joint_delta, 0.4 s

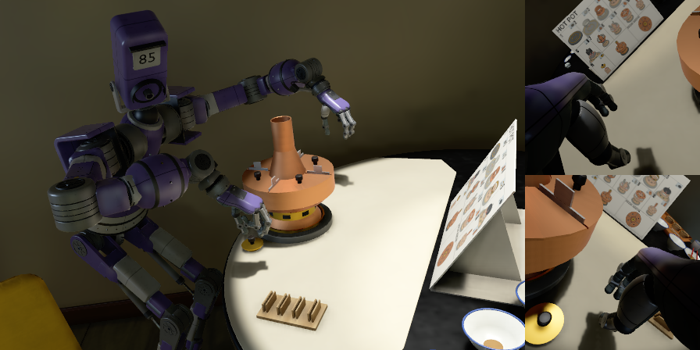R joints 131 59 -98 128 59 -65 69, 501 -136 104, -1 8 -100, 98 19 1, 29, tips 15 25 124, 24 69 125, 6 69 126, -10 40 66. L joints 121 70 -70 95 86 -70 7, 578 344 193, 0 0 -100, -95 30 0, 60, tips 14 -9 124, 24 -84 125, 6 -84 125, -10 -40 66. Torso joints 294. Base. Camera 1055 -1037 712, -45 80 -40, 89 43 -14

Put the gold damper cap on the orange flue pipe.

R434449486599361429785501t500500500i500500500m500500500r500500500 L500500500501499500501499t500500500i500500500m500500500r500500499 B500500500
